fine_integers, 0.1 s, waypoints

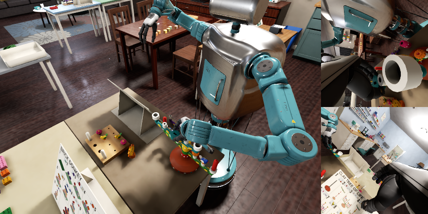R 398 -254 1255, 21 16 -96, 79 55 27, 62, tips 15 8 124, 21 85 125, 4 85 125. L 435 237 1034, 41 -31 -86, 55 83 -4, 34, tips 16 -22 124, 21 -71 125, 4 -71 125. Base. Camera 637 676 1628, -22 -71 -67, -94 33 -3
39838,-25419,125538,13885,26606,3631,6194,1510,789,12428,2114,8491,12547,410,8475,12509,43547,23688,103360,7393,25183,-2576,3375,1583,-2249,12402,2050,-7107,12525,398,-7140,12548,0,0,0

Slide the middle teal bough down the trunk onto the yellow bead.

39830,-25418,125461,13829,26693,3588,6211,1504,742,12428,2117,8463,12533,414,8514,12510,39461,22278,107176,6866,24632,-2148,1961,1855,-5249,11417,1986,-5016,11888,463,-5978,12187,-9,0,1
